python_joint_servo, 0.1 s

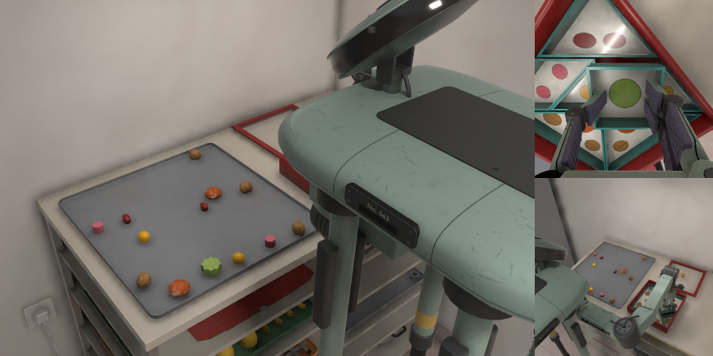R joints 100 103 -84 102 -76 93 49, 558 -367 70, 1 0 -100, -72 -70 0, 55. Torso joints 586. Base. Camera -371 615 868, 68 -49 -55, -59 -81 -1
arm.servo_j([1.754, 1.789, -1.460, 1.785, -1.334, 1.624, 0.853])
arm.gripper.move(0.055)
torso.move(0.586)
base.move(0.000, 0.000, 0.000)

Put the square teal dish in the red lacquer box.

arm.servo_j([1.755, 1.785, -1.466, 1.783, -1.340, 1.621, 0.848])
arm.gripper.move(0.057)
